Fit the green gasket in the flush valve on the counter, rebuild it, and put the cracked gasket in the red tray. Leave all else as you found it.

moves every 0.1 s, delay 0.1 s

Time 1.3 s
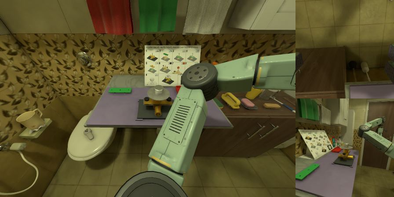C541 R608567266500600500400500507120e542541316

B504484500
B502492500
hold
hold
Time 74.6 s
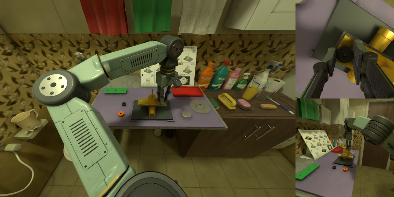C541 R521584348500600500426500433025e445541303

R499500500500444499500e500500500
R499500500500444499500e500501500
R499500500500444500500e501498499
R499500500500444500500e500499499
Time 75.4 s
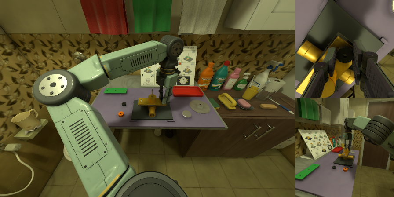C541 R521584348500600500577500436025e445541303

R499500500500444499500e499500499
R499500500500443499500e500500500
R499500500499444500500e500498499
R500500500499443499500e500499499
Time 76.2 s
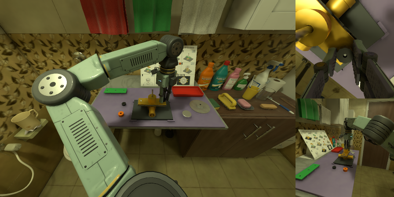C541 R521584348500600500552500586025e445541303

R500500500500444500500e500498498
R500500500500447500500
R500500500500467500500e501491494
hold
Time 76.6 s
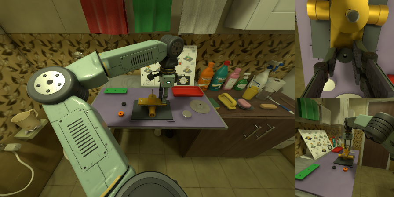C541 R521584348500600500484500599025e445537301

hold
hold
R500500500500512500510
R500500500500526500509
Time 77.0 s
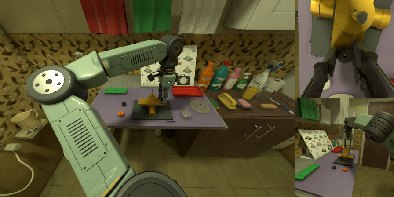C541 R521584348500600500490500599026e445538301

R500500501501540500500
R500500501501551500500
R500500500500555500500e499526515
R500500500500556500500e500521512
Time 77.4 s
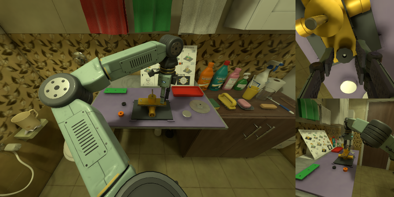C541 R521584348500600500557500582034e444548306

R500501500500556500500e501508505
R500500499500556501500e501498500
R500500500501557501500e501500501
R500500500501557500500e500498499
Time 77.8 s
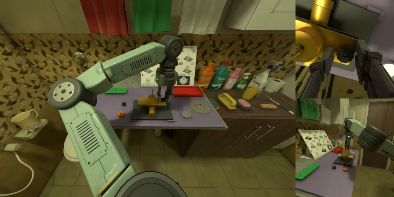C541 R521584348500600500599500511034e445550308

R500500500500557500500e500500500
R500500500500557500500e500499499
R500500500500556500500e500499499
R500500500500556500500e500500500
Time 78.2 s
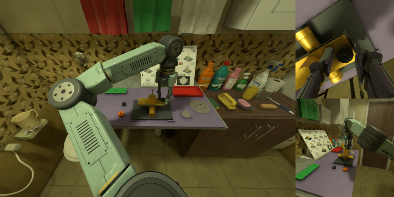C541 R521584348500600500572500431034e445549307

R500500500500555500500e500498499
R500500500501557500500e500502501
R500500500501556500500e500499500
R500500500500556500500e501502502
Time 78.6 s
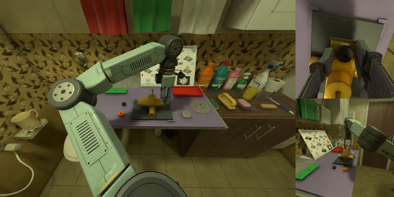C541 R521584348500600500497500400034e444549307

R500500500500557501500e501500501
R500500501500556500500e501501501
R500500500500555500500e500500500
R500500500500556500500e500498499
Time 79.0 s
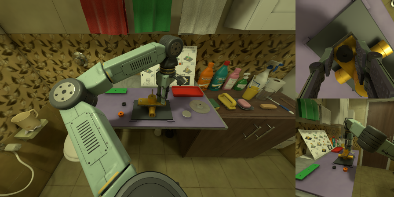C541 R521584348500600500422500438034e445550308

R500500500501556500500e500500500
R500500500501556500500e500498499
R500500500500556500500e500500500
R500500500500557501500e501499500
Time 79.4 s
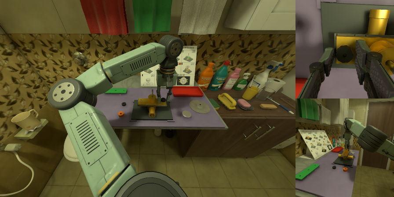C541 R521584348500600500402500517034e444550307

R500500500500557501500e501506504
R500500500500551500500
R500500500500533500500
hold
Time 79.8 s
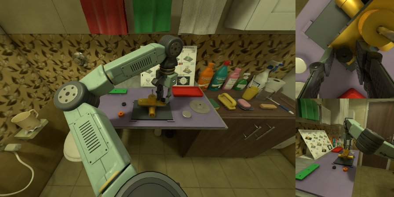C541 R521584348500600500437500578034e445554310

hold
R500500500500500500500
hold
R500500500500498500476
R500500499500488500500
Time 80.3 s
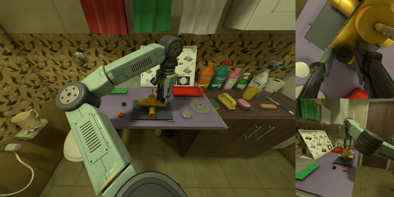C541 R521584348500600500438500578033e445554310

R500500499500475500500
R500500500500461500500e499482490
R500500501500449500500
R500500501500445500500
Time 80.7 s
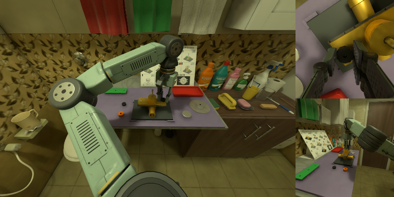C541 R521584348500600500406500534025e445547306

R500500501500443500500
R500500501500443500500e500488493
R500500501500444500500e500495497
R500500501500444500500e500498499
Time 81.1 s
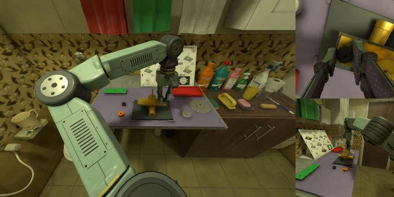C541 R521584348500600500413500450025e445541303

R500500501500444500500e499503501
R499500501500443500500e499500499
R499500501500443499500e499500499
R499500501500442500500e499499499
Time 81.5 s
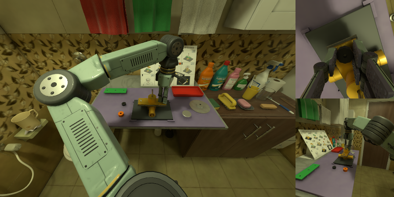C541 R521584348500600500481500402025e445541303

R499500500500443500500e500498499
R499500500500443500500e499502501
R499500500500444500500e500500500
R499500500500444500500e500499499
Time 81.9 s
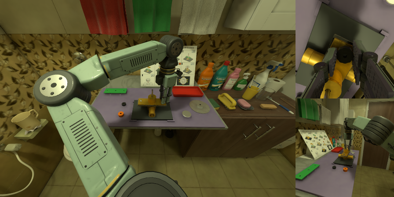C541 R521584348500600500561500421025e445541303

R499500500500443500500e499503501
R499500500500443500500e500499499
R499500500500443500500e500499499
R499500500500443499500e499500499
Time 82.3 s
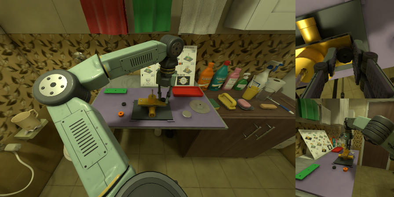C541 R521584348500600500600500496025e445541303

R500500500500444499500e499499499
R500500499500444499500e500502501
R500500500500443499500e500500499
R500500500500443499500e500499499
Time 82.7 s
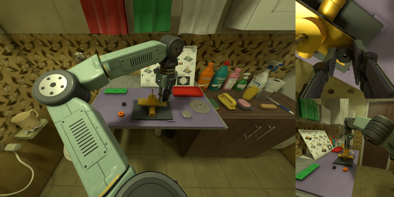C541 R521584348500600500569500573025e445540302

R500500500500443499500e499504502
R500500500500444499500e500497498
R500500500500448499500
R500500500500468500500
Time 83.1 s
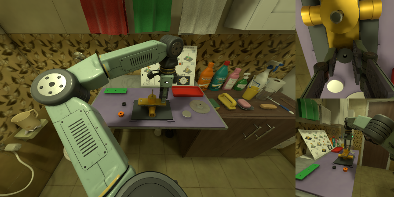C541 R521584348500600500492500600025e445538301

R500500500500489500500
hold
R500500500500500500500
R500500500500502500510
R500500500500512500509
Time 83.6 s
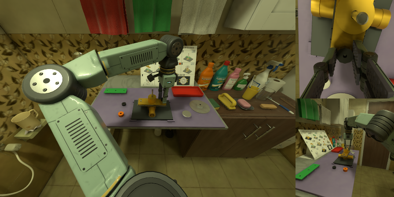C541 R521584348500600500483500598025e445537300

R500500501500524500500
R500500501500539500500e499520513
R500500500500551500500
R500501500500556500500
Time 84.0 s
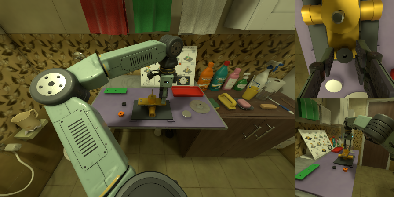C541 R521584348500600500529500596034e445544304

R500500500501555501500
R500500500501556501500e501510506
R500500500500556500500e501503502
R500500500500556500500e500500500
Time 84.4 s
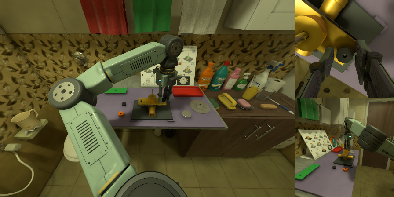C541 R521584348500600500591500541034e445550307

R500500500500556500500e500498499
R500500500500557500500e500501501
R500500500500555500500e500498499
R500500500501556500500e500500500
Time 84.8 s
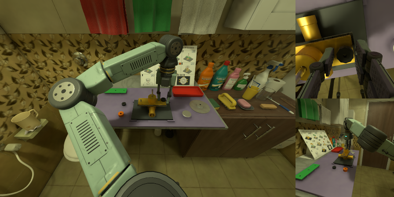C541 R521584348500600500591500458034e445549307

R500500500501556500500e500499499
R500500500500556500500e500499499
R500500500500557500500e500500500
R500500500500557500500e500499500
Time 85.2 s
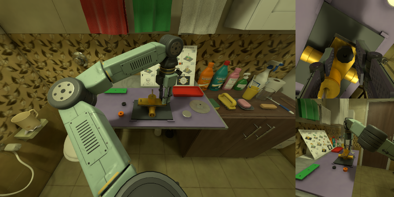C541 R521584348500600500528500404034e445549307

R500500500500556500500e500501501
R500500500500556500500e500499499
R500500500501556500500e501503502
R500500500501556500500e500501501
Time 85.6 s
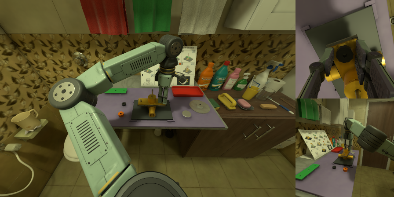C541 R521584348500600500446500416034e445550307

R500500500500556500500e501500501
R500500500500556501500e501499500
R500500500500555500500e500498499
R500500500500556500500e500500500
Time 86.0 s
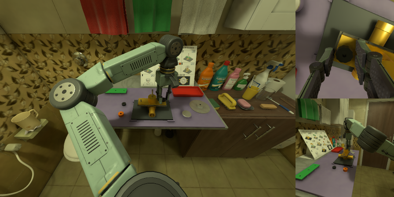C541 R521584348500600500401500486034e445549307

R500500500500556500500e500498499
R500500500500557500500e500504502
R500500500500552500500
R500501500500532500500
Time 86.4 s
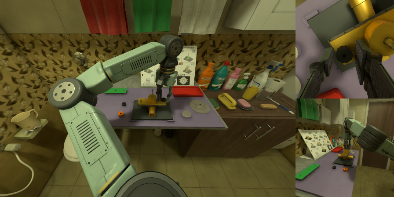C541 R521584348500600500424500565034e445552309

R500501500500510500500
hold
hold
R501500500500488500476
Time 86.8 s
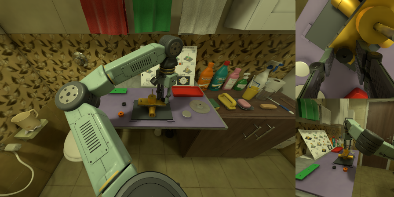C541 R521584348500600500437500578034e445554310

R501500500500474500500
R500499500500460500500e499481490
R500500500500450500500
R500499500500444500500
